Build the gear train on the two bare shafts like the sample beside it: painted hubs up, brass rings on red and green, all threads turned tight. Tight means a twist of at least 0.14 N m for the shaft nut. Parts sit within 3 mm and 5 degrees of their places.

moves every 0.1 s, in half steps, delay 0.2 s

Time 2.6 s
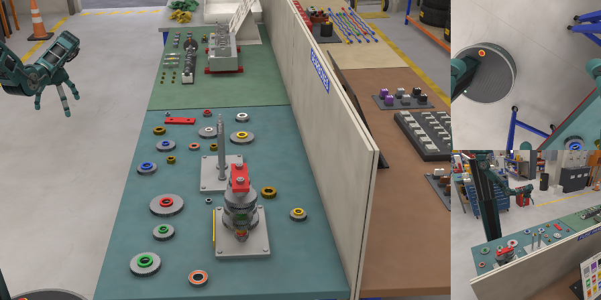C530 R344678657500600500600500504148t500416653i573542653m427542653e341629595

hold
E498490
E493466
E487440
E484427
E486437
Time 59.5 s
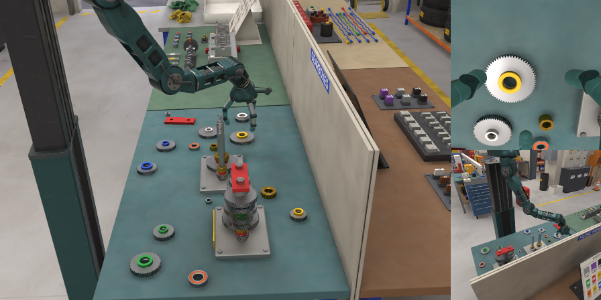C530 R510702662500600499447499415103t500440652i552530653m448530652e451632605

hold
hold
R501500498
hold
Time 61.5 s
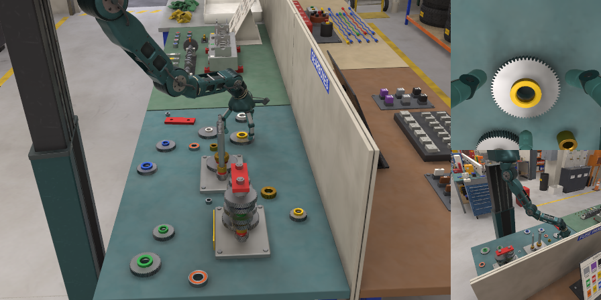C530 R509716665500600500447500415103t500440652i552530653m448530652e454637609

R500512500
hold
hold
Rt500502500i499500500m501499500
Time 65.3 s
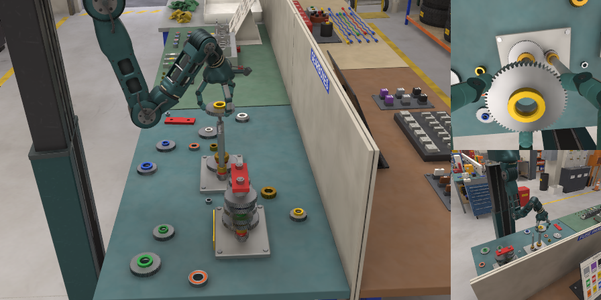C530 R490663609500600500442500419085t500449652i544526652m456525652e434650581

R498528499m550473476
R498538499498502499500m550473476
R500538500m550473476
R498540499m550473476
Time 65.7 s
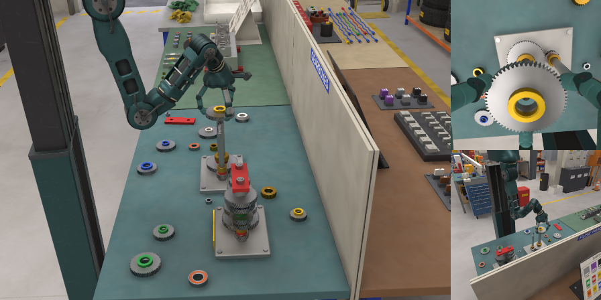C530 R490669609500600500442500419085t500449652i544526652m456525652e430651579

R498540499m550473476
R500536500495500503500m550473476
R504538501487500509500m550473476
R506530502481500513500m550473476
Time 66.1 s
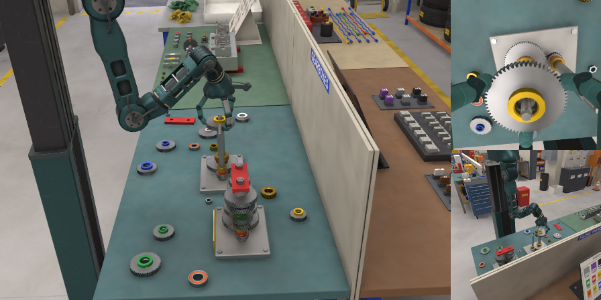C530 R490678609499600498441498419085t500449652i544526652m456525652e425652578

R506530502476500518500m551473476
R504538501470500522500t500537489i450472477m550473476
R502548499470500524500t500529494i460478486m540479486
R502540494470500522500t500510499i485492498m514493498
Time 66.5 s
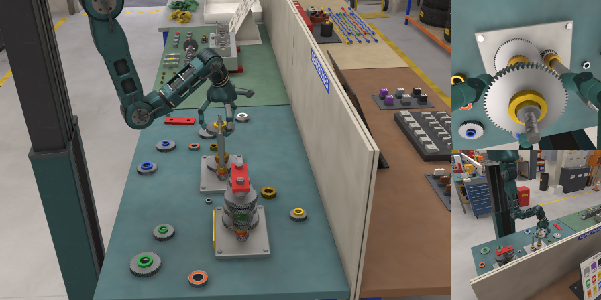C530 R490683609488598483442479421085t500449651i545526652m456525652e432651582

R498520491473500519500t500498500i500500501m499500500
R498510493474500517500t500496500i501501500m499500500
R501506496474500517500t500495500i502501500m499500500
R501506502476500518500t500499500i503502500m498501500
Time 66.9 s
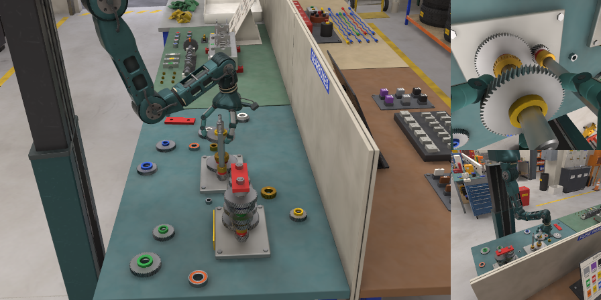C530 R489690608474589463447455428088t500447651i544526653m455526652e439649587

R501510504481500515500
R501530502489500509500
R500548500
R498546499
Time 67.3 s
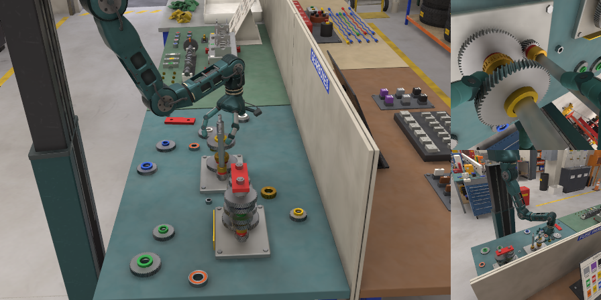C530 R490693608465580451453440435093t500444651i547527653m453527652e445646592

R499534502t500503500
R506518508
R510504514t500504500
R512498516
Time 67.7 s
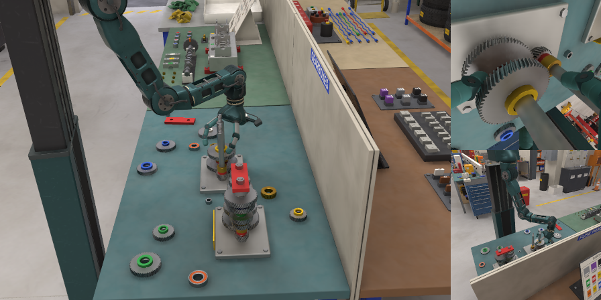C530 R490701609464580451453439435093t500444651i547527653m453527652e446646592

R510498516
R505500510t500499500
Rt500498501
hold
